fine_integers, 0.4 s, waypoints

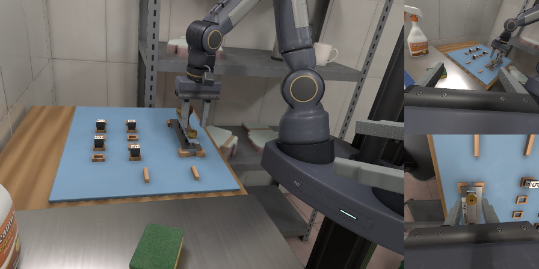R 323 -337 103, 1 0 -100, 93 -37 1, 40. L 419 97 262, 22 -96 -18, -96 -25 15, 110. Base. Camera 813 219 416, -62 -66 -42, -76 64 12
32339,-33740,10320,25938,17651,85,3965,41894,9688,26187,15841,-10712,11709,11000,0,0,0

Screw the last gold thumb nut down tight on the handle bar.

32664,-33791,18409,24406,16601,1473,6965,41879,9722,26189,15839,-10715,11716,11000,-8,10,1
